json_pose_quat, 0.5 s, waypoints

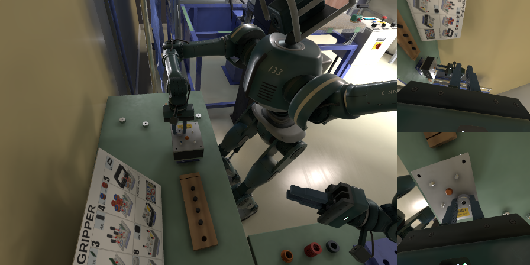R 432 -32 126, 0 1 -100, 96 -29 -1, 28. L 314 407 301, 74 -67 0, -1 -1 100, 13. Base. Camera 620 504 728, -31 -61 -73, -91 41 4
{"right": {"position": [0.432, -0.032, 0.126], "rotation": [0.005, -0.803, -0.596, -0.002], "gripper": 0.028}, "left": {"position": [0.314, 0.407, 0.301], "rotation": [0.644, 0.649, 0.281, 0.291], "gripper": 0.013}, "base": [0.000, 0.000, 0.000]}

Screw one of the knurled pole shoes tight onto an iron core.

{"right": {"position": [0.431, -0.033, 0.125], "rotation": [0.004, -0.996, -0.086, 0.003], "gripper": 0.000}}
